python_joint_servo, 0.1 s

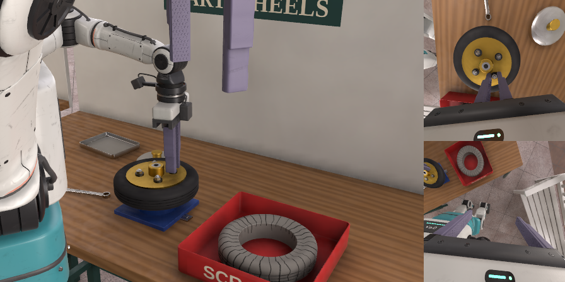R joints -1 138 46 93 148 -115 40, 280 -277 492, 0 0 -100, 0 -100 0, 128. L joints 106 49 -108 109 98 -81 -163, 437 224 118, 0 0 -100, 65 76 0, 18. Torso joints 363. Base. Camera 54 -747 620, 41 82 -39, 90 -44 1
right.servo_j([-0.023, 2.412, 0.811, 1.626, 2.588, -2.010, 0.692])
right.gripper.move(0.128)
left.servo_j([1.843, 0.857, -1.883, 1.900, 1.703, -1.418, -2.842])
left.gripper.move(0.018)
torso.move(0.363)
base.move(0.000, 0.000, 0.000)

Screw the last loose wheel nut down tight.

left.servo_j([1.851, 0.857, -1.877, 1.900, 1.712, -1.428, -2.738])
left.gripper.move(0.027)
